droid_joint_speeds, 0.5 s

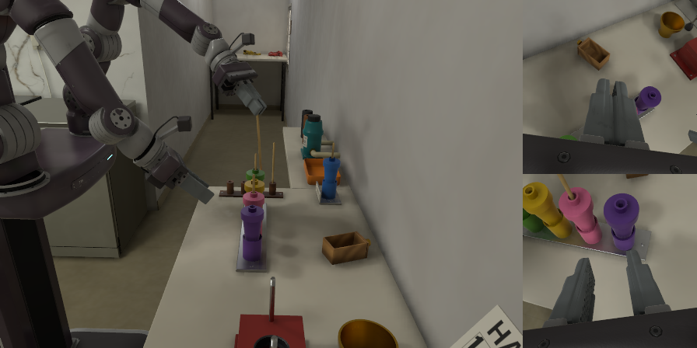R joints 13 -11 48 114 112 26 39, 453 -187 179, 65 27 -71, 38 -93 0, 34. L joints -16 23 -8 109 -113 -20 -81, 562 -23 322, 60 -49 -63, -63 -78 0, 4. Torso joints 723. Base. Camera 581 -889 519, -1 92 -39, 100 2 2

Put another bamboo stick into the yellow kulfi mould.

[0.00, 0.00, 0.00, 0.00, 0.00, 0.00, 0.00, 0.63, -0.04, 0.10, -0.06, -0.11, -0.67, -0.08, 0.66, 1.00, 0.000, 0.000, 0.000, 0.000]
